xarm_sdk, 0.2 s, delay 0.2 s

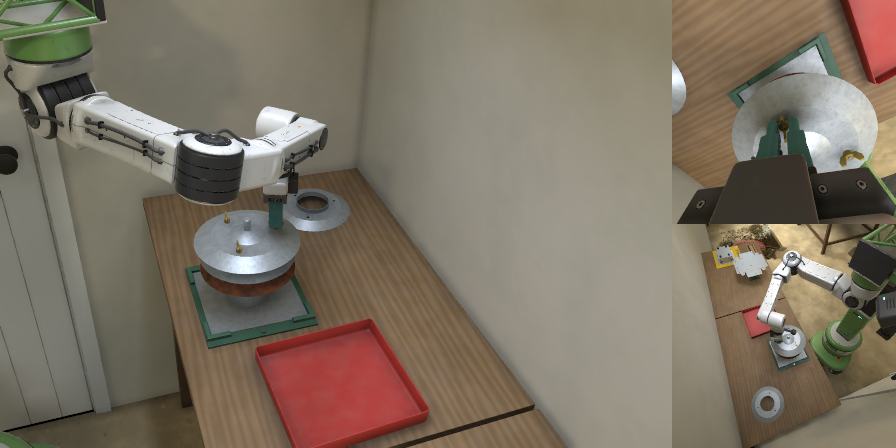R 685 -170 203, 0 0 -100, -62 -79 0, 13. Base. Camera 5 -1142 1044, 54 61 -58, 78 -63 6
arm.set_servo_cartesian([685.1, -170.1, 202.6, -179.8, 0.1, -38.1])
arm.set_gripper_position(116)
base.move(0.0, 0.0, 0.0)

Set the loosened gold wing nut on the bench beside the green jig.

arm.set_servo_cartesian([685.1, -170.1, 202.7, -179.8, 0.1, -38.1])
arm.set_gripper_position(0)
base.move(0.1, 0.0, 0.0)
